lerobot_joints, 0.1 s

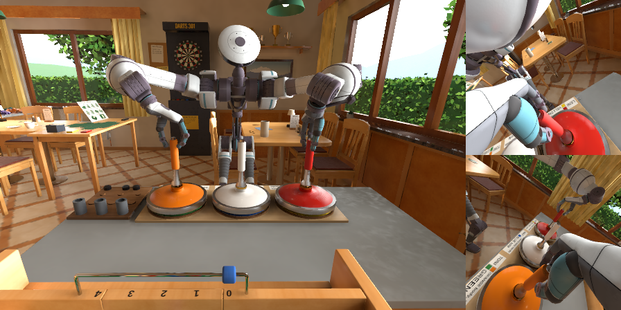R joints 147 59 -125 98 -42 60 110, 685 -279 285, 0 0 -100, -2 100 0, 35, tips 21 31 153, 30 87 154, 6 86 154. L joints 131 44 -106 85 124 -111 -136, 684 283 283, -1 1 -100, 100 1 -1, 36, tips 22 -30 153, 30 -86 154, 6 -86 155. Torso joints 407. Base. Camera 1563 -43 505, -96 1 -29, 1 100 1
{"right_j1.pos": 147.2, "right_j2.pos": 58.9, "right_j3.pos": -125.1, "right_j4.pos": 98.4, "right_j5.pos": -42.1, "right_j6.pos": 60.4, "right_j7.pos": 109.5, "right_grip.pos": 30, "right_thumb_x.pos": 21.1, "right_thumb_y.pos": 30.5, "right_thumb_z.pos": 152.9, "right_index_x.pos": 29.7, "right_index_y.pos": 86.7, "right_index_z.pos": 154.4, "right_middle_x.pos": 5.6, "right_middle_y.pos": 86.1, "right_middle_z.pos": 153.9, "left_j1.pos": 131.0, "left_j2.pos": 43.6, "left_j3.pos": -105.7, "left_j4.pos": 85.5, "left_j5.pos": 123.7, "left_j6.pos": -111.5, "left_j7.pos": -136.0, "left_grip.pos": 30, "left_thumb_x.pos": 21.7, "left_thumb_y.pos": -30.2, "left_thumb_z.pos": 153.1, "left_index_x.pos": 30.2, "left_index_y.pos": -86.4, "left_index_z.pos": 154.4, "left_middle_x.pos": 5.6, "left_middle_y.pos": -86.4, "left_middle_z.pos": 154.7, "t1.pos": 406.7, "forward.pos": 0.0, "left.pos": 0.0, "turn_left.pos": 0.0}

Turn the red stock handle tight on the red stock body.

{"right_j1.pos": 143.4, "right_j2.pos": 54.8, "right_j3.pos": -121.3, "right_j4.pos": 92.8, "right_j5.pos": -39.1, "right_j6.pos": 72.4, "right_j7.pos": 93.4, "right_grip.pos": 30, "right_thumb_x.pos": 21.3, "right_thumb_y.pos": 30.5, "right_thumb_z.pos": 153.0, "right_index_x.pos": 29.6, "right_index_y.pos": 85.9, "right_index_z.pos": 154.3, "right_middle_x.pos": 5.6, "right_middle_y.pos": 85.7, "right_middle_z.pos": 153.9, "left_j1.pos": 131.3, "left_j2.pos": 46.8, "left_j3.pos": -105.9, "left_j4.pos": 84.7, "left_j5.pos": 129.7, "left_j6.pos": -104.1, "left_j7.pos": -121.6, "left_grip.pos": 30, "left_thumb_x.pos": 21.4, "left_thumb_y.pos": -30.6, "left_thumb_z.pos": 153.2, "left_index_x.pos": 30.1, "left_index_y.pos": -86.6, "left_index_z.pos": 154.4, "left_middle_x.pos": 5.6, "left_middle_y.pos": -86.3, "left_middle_z.pos": 154.7, "t1.pos": 404.7, "forward.pos": 0.1, "left.pos": 0.1, "turn_left.pos": 0.0}
